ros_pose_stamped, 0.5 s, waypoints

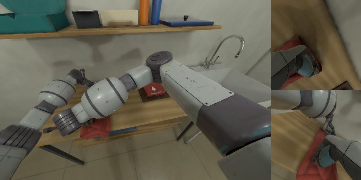R 575 195 38, 0 1 -100, 100 -6 0, 0, tips 20 51 154, 30 60 154, 5 63 155. L 884 72 46, -7 -97 -25, -2 -25 97, 0, tips 20 -51 154, 29 -62 155, 6 -64 155. Base. Camera 217 -23 592, 71 -20 -68, -27 -96 0
right_pose: {position: {x: 0.5752, y: 0.1949, z: 0.0384}, orientation: {x: -0.729, y: -0.685, z: -0.003, w: 0.002}}
right_gripper: {position: 0.0000}
right_thumb: {thumb_x: 0.0202, thumb_y: 0.0507, thumb_z: 0.1535}
right_index: {index_x: 0.0301, index_y: 0.0604, index_z: 0.1542}
right_middle: {middle_x: 0.0053, middle_y: 0.0625, middle_z: 0.1547}
left_pose: {position: {x: 0.8843, y: 0.0717, z: 0.0462}, orientation: {x: 0.790, y: -0.031, z: -0.020, w: 0.612}}
left_gripper: {position: 0.0000}
left_thumb: {thumb_x: 0.0201, thumb_y: -0.0508, thumb_z: 0.1537}
left_index: {index_x: 0.0289, index_y: -0.0617, index_z: 0.1546}
left_middle: {middle_x: 0.0060, middle_y: -0.0643, middle_z: 0.1548}
base: {forward: 0.0000, left: 0.0000, turn_left: 0.000}

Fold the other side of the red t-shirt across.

right_pose: {position: {x: 0.5752, y: 0.1949, z: 0.0354}, orientation: {x: -0.729, y: -0.685, z: -0.003, w: 0.002}}
right_thumb: {thumb_x: 0.0242, thumb_y: 0.0757, thumb_z: 0.1435}
right_index: {index_x: 0.0291, index_y: 0.0454, index_z: 0.1482}
right_middle: {middle_x: 0.0063, middle_y: 0.0555, middle_z: 0.1507}
left_pose: {position: {x: 0.8848, y: 0.0762, z: 0.0465}, orientation: {x: 0.779, y: -0.031, z: -0.020, w: 0.627}}
left_thumb: {thumb_x: 0.0241, thumb_y: -0.0777, thumb_z: 0.1427}
left_index: {index_x: 0.0289, index_y: -0.0457, index_z: 0.1476}
left_middle: {middle_x: 0.0060, middle_y: -0.0573, middle_z: 0.1508}
base: {forward: 0.0000, left: -0.0002, turn_left: 0.000}
